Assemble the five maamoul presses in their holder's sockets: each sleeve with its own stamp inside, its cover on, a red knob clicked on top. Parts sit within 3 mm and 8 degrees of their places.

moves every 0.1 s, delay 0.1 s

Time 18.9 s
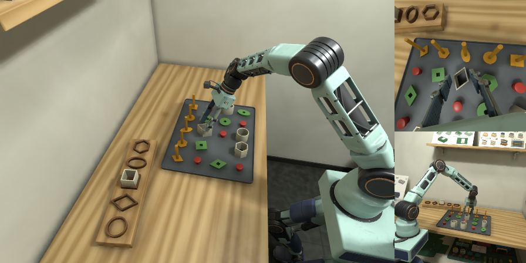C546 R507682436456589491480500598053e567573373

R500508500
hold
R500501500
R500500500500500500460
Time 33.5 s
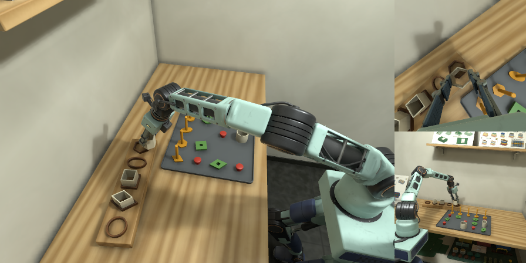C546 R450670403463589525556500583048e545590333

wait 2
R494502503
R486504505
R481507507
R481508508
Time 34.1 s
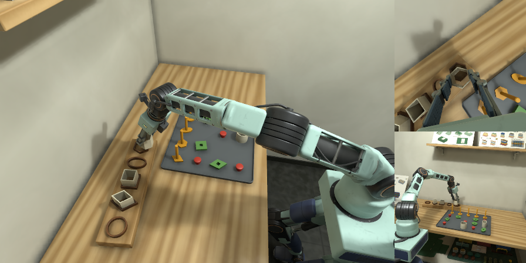C546 R446671404463590525556500583048e543593335

R486508505500500501500
R492508502
R497507501
R499508501
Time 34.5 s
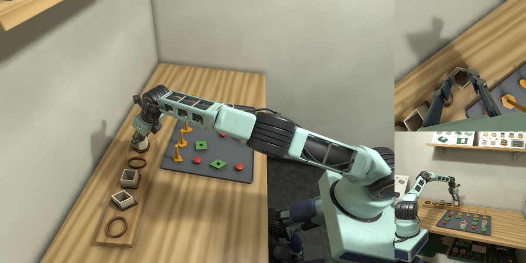C546 R441675406463589525556500583048e540600340

R500509500
R500510500
R500507500
R500506500
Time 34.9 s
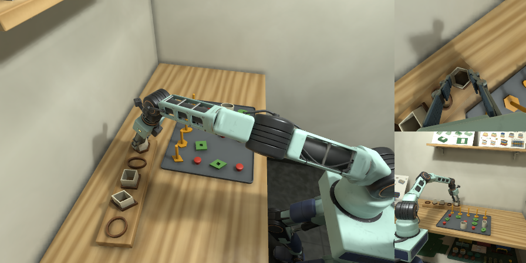C546 R441678406462589525556500583048e539601340

hold
hold
R500506500500501499516
hold
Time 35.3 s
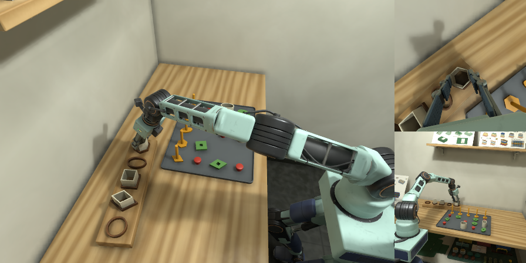C546 R441678406462589525556501583048e539601340

hold
hold
hold
hold
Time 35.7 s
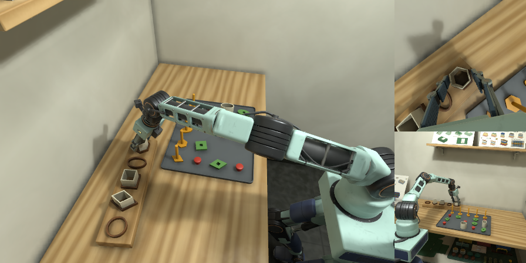C546 R441679406463589525557500582064e539602339

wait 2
R505492497
R512483494
R524473491
R536470492500499500510
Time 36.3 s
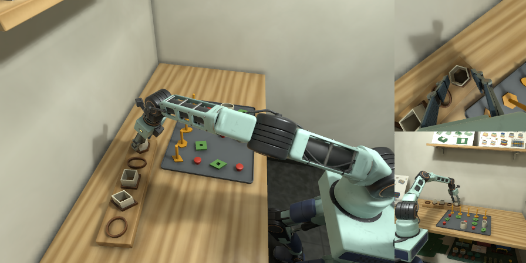C546 R444676405462589525557500582064e541598337

R546473496500498500500
R552481502500496499500
R553489506499495499500
R554494509499494499500
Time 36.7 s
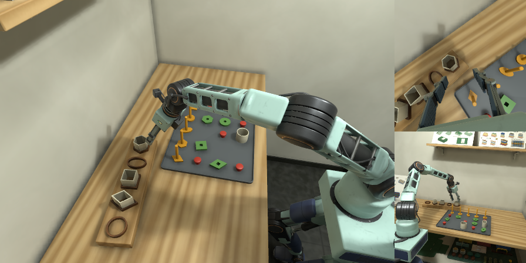C546 R462665404461589525554500584074e552579330

R555497511500493499500
R553500513500493499500
R553502514499493499500
R554503514499493499500
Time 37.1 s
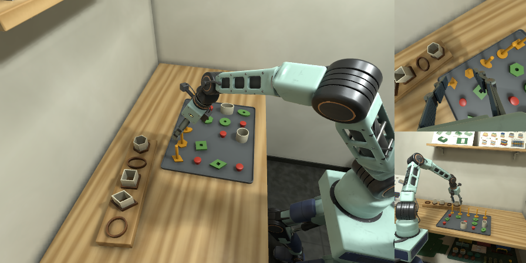C546 R485663410459589521545500589074e567565335

R553504514500492499500
R553505514500492499500
R552506513499493499500
R554507513499493499500
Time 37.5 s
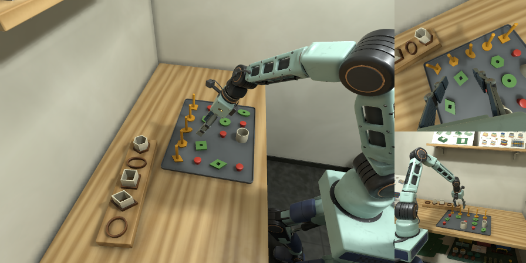C546 R508665417457589516535500594074e580556344

R552509512500493500500
R551511511500493500500
R550514510499494499500
R548515510500495499500
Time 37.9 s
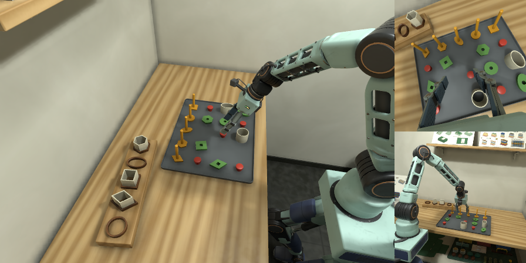C546 R531669423455589511524500597074e589552352

R537513507500496499500
R526510504
R515507502500499499500
R508504501
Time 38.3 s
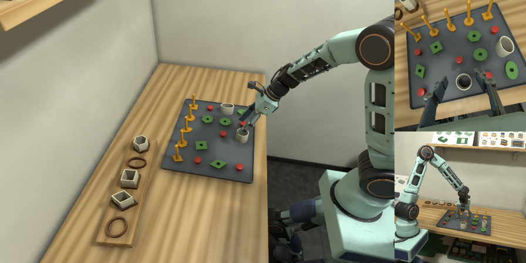C546 R547674427455589508519500598074e592553358

hold
R500501501500500500500
hold
R500500500
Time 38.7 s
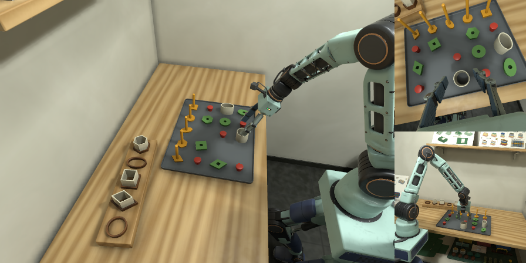C546 R549675428455589508518500598074e592553359

hold
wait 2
R500509500500500500492
R501518499
R501523499
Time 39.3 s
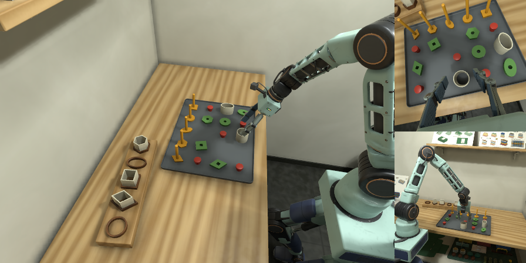C546 R549677428455589508518500598073e591553359

R501521499
R500516499
R500508500
R500502500
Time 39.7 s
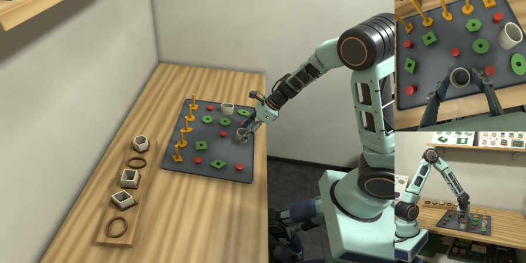C546 R550686427456589508518500598067e587557364

hold
hold
R500500500500500500460
R500500500500500500460
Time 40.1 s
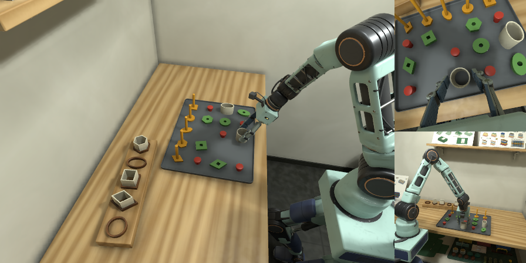C546 R550686427455589508518500598066e587557365

R500500500500500500460
R500500500500500500460
R500500500500500500490
R500500500500500500490
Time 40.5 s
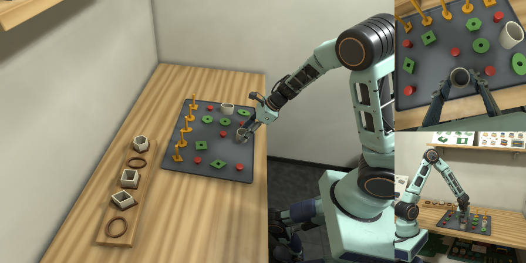C546 R550686427455589508518500598051e587557365

R500500500500500500490
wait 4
R495494495
R488489489
R477485479
R468484470500499500500
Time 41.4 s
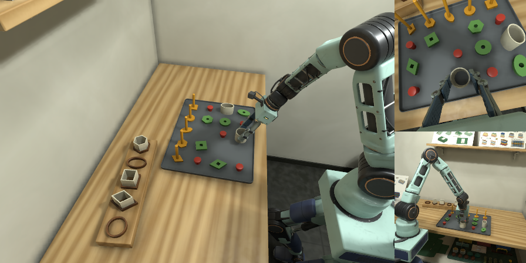C546 R547684425455589508518500598051e588555362

R463485466500498500500
R462488465499498500500
R462491465499498500500
R461492464500498500500
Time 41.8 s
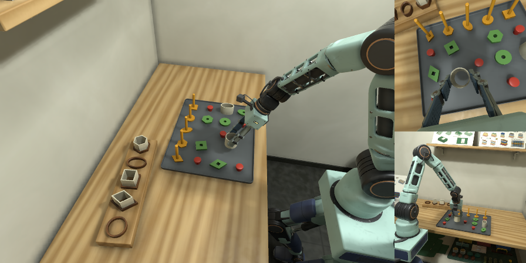C546 R533678410456589507516500599051e591551351

R461492464500498501500
R461493464500497501500
R461494464500497500500
R461494465500497500500
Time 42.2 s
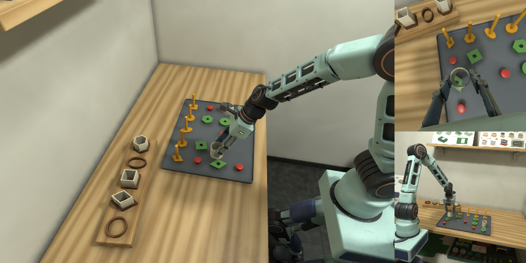C546 R516674394455589506513500599051e591551344

R460494464
R461494464500498501500
R462494465500497501500
R461494464500497500500
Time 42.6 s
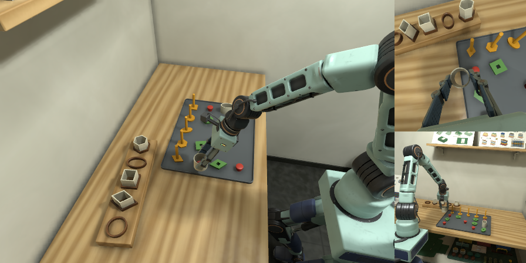C546 R500672377455589505510500599051e586552336

R460494464500497500500
R460494463500497501500
R462495465499497501500
R461495465
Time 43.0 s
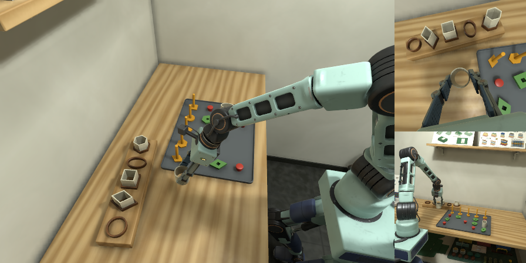C546 R483669361455589503506500600051e579557327

R460496464500498501500
R460498464501497501500
R460499464500497501500
R460501464
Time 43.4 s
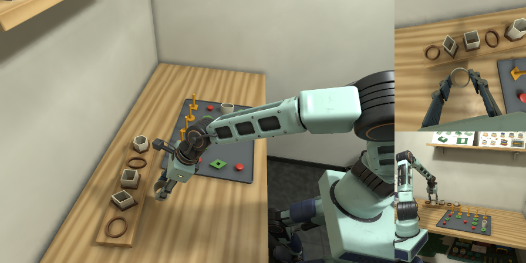C546 R467668344455589501502500600051e571564318

R462504465500498501500
R465505468500498501500
R471505474
R480504482500499501500
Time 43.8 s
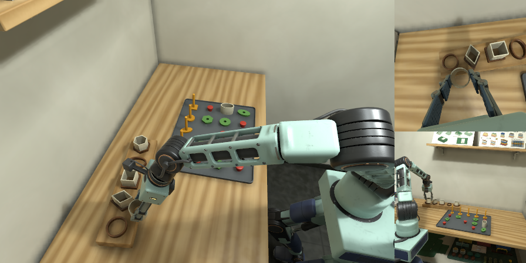C546 R451669328455589500499500600051e562574309

R488502490
R494501495
R498501498
hold
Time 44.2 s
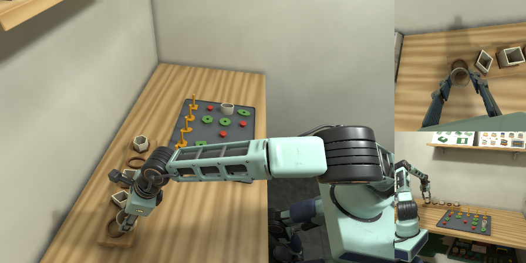C546 R445671322455589499498500600051e559579307

hold
hold
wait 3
R493501501
R485502501
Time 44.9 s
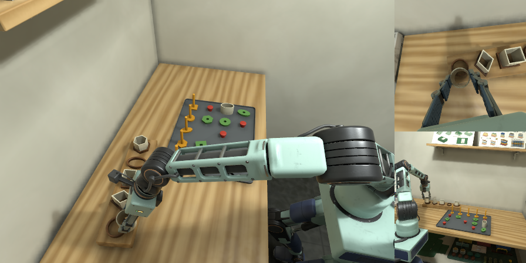C546 R445671322454589499498500600051e559579307

R479504501
R478504502
R484505501
R492507501
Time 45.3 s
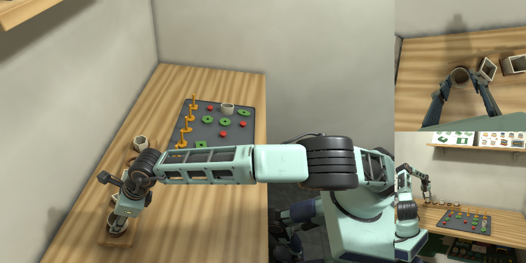C546 R437672322455589499498500600051e552587308

R497507500
R499508500
R500508500
R500508500
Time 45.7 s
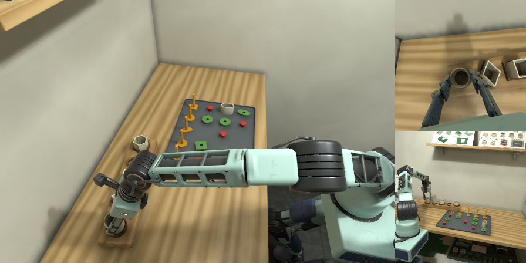C546 R435675322454589499498500600051e550589309

R500508501
R500505501
hold
hold
